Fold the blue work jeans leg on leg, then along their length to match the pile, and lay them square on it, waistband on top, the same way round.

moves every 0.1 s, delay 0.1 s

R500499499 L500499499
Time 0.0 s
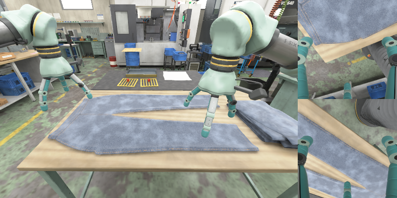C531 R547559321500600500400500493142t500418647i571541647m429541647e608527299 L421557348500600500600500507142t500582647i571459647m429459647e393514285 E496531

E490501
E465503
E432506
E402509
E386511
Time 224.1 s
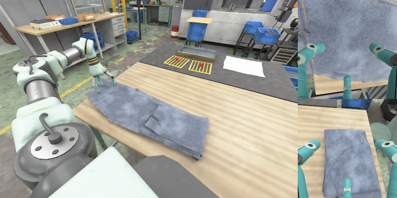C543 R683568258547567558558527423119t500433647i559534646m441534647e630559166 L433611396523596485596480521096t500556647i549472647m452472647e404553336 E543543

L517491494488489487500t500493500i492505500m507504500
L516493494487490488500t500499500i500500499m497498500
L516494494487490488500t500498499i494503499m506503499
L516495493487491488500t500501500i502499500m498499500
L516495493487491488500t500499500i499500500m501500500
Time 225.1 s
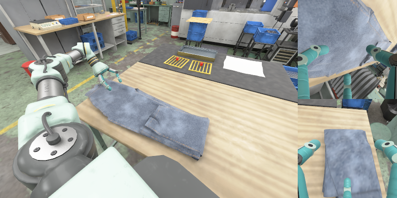C543 R683568258547567558558527423119t500433647i559534646m441534647e630559165 L447606392557575467577465553082t500550647i542475646m458476647e410555341 E543543

L504499497496498497500t500499500i501500500m499499500
Lt500501500m498499500
L501499498499499499500
hold
Li501499500
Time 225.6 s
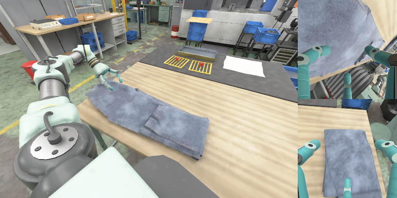C543 R683568258547567558558527423119t500433647i559534646m441534647e629559165 L449606391561571465574465558078t500548646i541477646m459476647e411556342 E543543

hold
hold
B499503500
B497512500
B494525499
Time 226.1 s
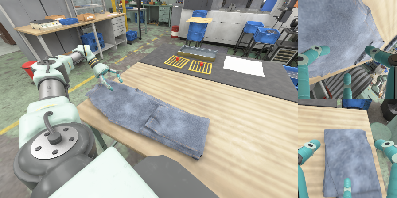C543 R683568258546567558558527423119t500433647i559534646m441534647e628559166 L448606391561571465574465558079t500548646i541476646m459476647e410556342 E543543

B491538499
R493495503500500499500 B488549500
B486556500
B485558499
B485558499
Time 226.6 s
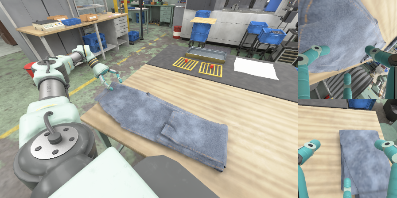C543 R683567258547566558558526423119t500433647i559534646m441534647e630559165 L449606391561571465574465558079t500548646i541476646m459476647e412556341 E543543

B486554499
B488547499
B491537500
B494526500
B497513500
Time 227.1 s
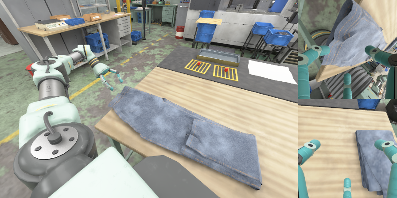C543 R684567257547566558558526423119t500433647i559534646m441534647e631559164 L450607391562571465573465558079t500548646i541476646m459476647e413556340 E543543

hold
hold
hold
hold
hold
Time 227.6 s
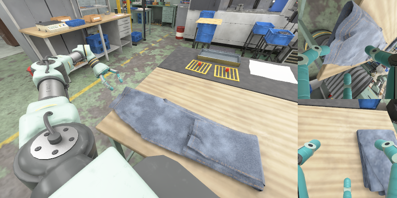C543 R683568258547566558558527423119t500433647i559534646m441534647e629559166 L449606391561571465574465558079t500548646i541476646m459476647e411556342 E543543

hold
hold
hold
L501499498t500502500i502499500m498499500
L501500498t500504500i504498500m496498500
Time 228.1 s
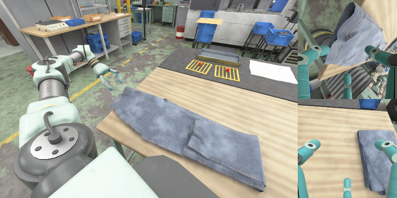C543 R683568258547566558558527423119t500433647i559534646m441534647e629559165 L449606391561571465574465558080t500548646i542476646m458476647e411556341 E543543

L500503498
L501506498
L502509498
L503511497
L504512497
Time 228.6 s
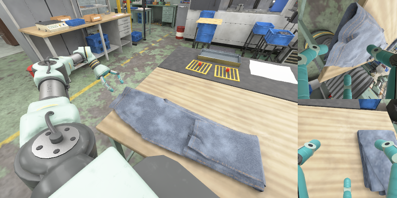C543 R683568258547566558558527423119t500433647i559534646m441534647e629559165 L449609391561571465574465558087t500552646i545474646m455474647e411557341 E543543

L504513496
L505513496
L505513496
L505512496
L506512496
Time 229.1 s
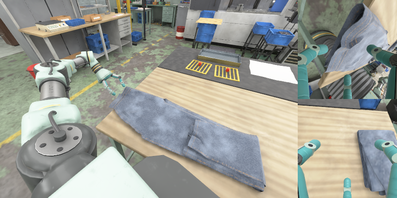C543 R683568258547566558558527423119t500433647i559534646m441534647e629559165 L451615390561571465574465558087t500552646i545474646m455474647e411558341 E543543

L506512495
L507513495500499500500
L507512495
L508511494
L509509494
